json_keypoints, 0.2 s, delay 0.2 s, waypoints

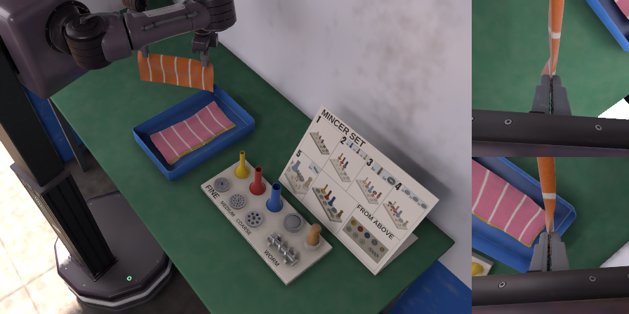R 495 -156 207, -5 -2 -100, 89 45 -6, 2. L 399 36 207, -5 -3 -100, -89 -44 5, 2. Base. Camera -344 -1015 1267, 45 39 -80, 64 -76 -1
{"right": {"points": [501.6, -153.1, 326.5, 485.5, -161.0, 207.3, 505.4, -151.0, 206.0]}, "left": {"points": [404.4, 39.5, 326.4, 388.8, 31.4, 207.2, 408.6, 41.3, 206.0]}, "base": [0.0, 0.0, 0.000]}

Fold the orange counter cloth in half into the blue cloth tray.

{"right": {"points": [500.7, -171.8, 325.9, 481.8, -186.3, 207.8, 497.8, -174.5, 205.5]}, "left": {"points": [370.6, -1.4, 325.8, 351.2, -15.9, 207.8, 367.3, -4.0, 205.4]}, "base": [0.1, 0.5, 0.001]}
